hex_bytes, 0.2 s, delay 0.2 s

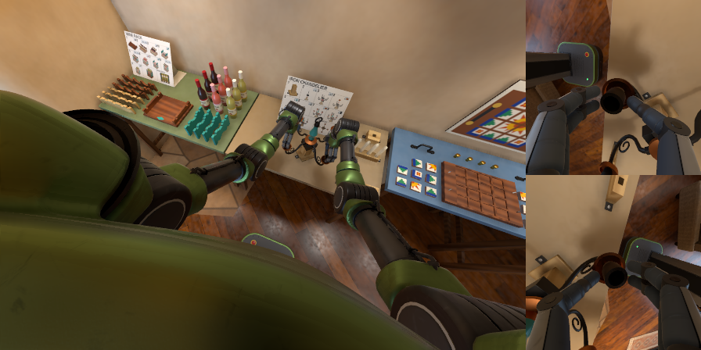R 348 815 485, -1 96 -29, -3 -29 -96, 38, tips 0 -28 145, 12 27 147, -12 28 146. L 136 815 572, -12 96 -27, 37 29 88, 37, tips 0 28 145, 12 -26 146, -12 -27 147. Base. Camera 1827, 0 91 42, 100 0 0

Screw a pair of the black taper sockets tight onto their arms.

7F28018017FA93541EB298008008008008008008008008008077F78028066D041DB37800800800800800800800800800800800800
